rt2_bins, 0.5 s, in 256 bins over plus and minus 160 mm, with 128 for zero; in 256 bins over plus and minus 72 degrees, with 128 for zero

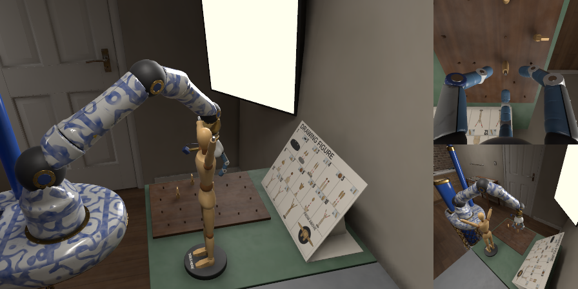R 528 284 100, 0 0 -100, 49 87 0, 53, tips 0 -34 147, 30 17 146, -30 17 147. Base. Camera 334 -772 828, 18 85 -49, 98 -21 -2

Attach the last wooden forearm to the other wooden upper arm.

0 129 128 101 128 128 128 224 128 144 128 115 121 128 141 121 128 128 128 128
